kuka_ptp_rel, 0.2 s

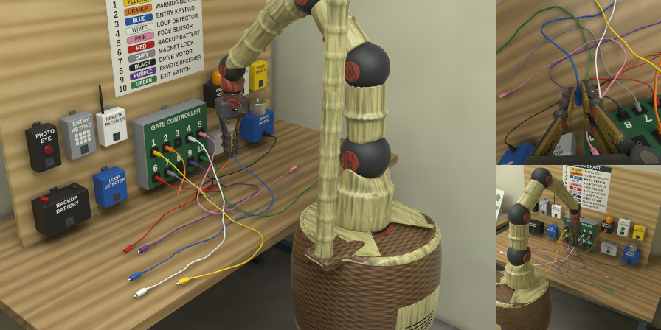R joints -4 5 33 97 -2 42 18, 565 31 930, 7 -2 -100, 22 98 -1, 12. Torso joints 163. Base. Camera -887 1087 1733, 71 -55 -43, -61 -79 0

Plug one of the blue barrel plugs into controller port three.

PTP_REL {A1 -2.60, A2 2.61, A3 -1.36, A4 -3.53, A5 0.20, A6 1.95, A7 -5.49}
GRIP(0.2)
